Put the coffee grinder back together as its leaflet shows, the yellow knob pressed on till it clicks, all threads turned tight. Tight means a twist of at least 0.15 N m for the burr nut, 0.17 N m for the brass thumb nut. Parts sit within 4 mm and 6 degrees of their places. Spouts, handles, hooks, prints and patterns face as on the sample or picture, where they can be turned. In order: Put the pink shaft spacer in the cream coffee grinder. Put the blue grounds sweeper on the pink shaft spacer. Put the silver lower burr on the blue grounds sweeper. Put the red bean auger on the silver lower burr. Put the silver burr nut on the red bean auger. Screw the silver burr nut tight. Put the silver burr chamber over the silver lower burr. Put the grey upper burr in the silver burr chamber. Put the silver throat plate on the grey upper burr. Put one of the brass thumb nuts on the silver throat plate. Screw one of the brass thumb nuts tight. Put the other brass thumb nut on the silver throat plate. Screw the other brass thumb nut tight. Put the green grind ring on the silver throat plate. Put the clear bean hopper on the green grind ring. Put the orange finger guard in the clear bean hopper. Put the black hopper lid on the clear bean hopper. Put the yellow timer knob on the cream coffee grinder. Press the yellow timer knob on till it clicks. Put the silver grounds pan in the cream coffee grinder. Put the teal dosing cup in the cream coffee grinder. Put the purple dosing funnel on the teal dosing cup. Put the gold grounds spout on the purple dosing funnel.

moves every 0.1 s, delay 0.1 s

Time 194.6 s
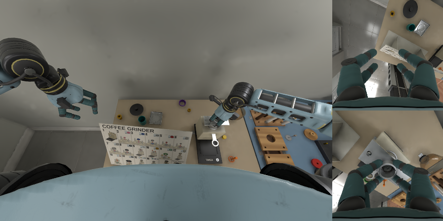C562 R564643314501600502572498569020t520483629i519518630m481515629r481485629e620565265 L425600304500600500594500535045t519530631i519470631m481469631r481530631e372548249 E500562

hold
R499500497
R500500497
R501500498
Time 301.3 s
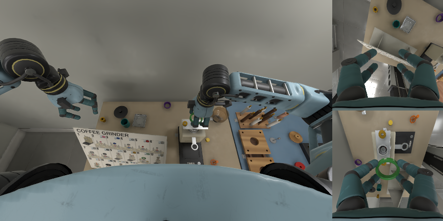C562 R531618304499600500500500400038t519473631i519527630m481526630r481473630e601569283 L425600304500600499594501535045t519530631i519470631m481469631r481530631e369548246 E500562

B508488500
hold
hold
hold
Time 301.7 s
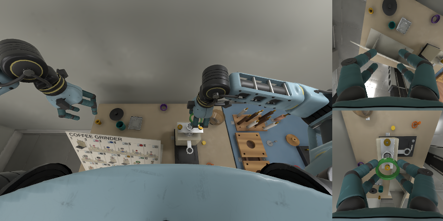C562 R531617304500600500500500400038t519473631i519527630m481526630r481473630e604569285 L425600304500600500594500535045t519530631i519470631m481469631r481530631e372548247 E500562

hold
hold
hold
hold
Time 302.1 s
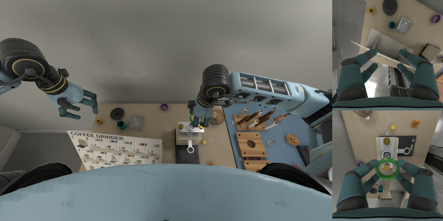C562 R531617304500600500500500400038t519473631i519527630m481526630r481473630e605569285 L425601304500600500594500535045t519530631i519470631m481469631r481530631e373548249 E500562

hold
R499503498
R500508499
R500517501
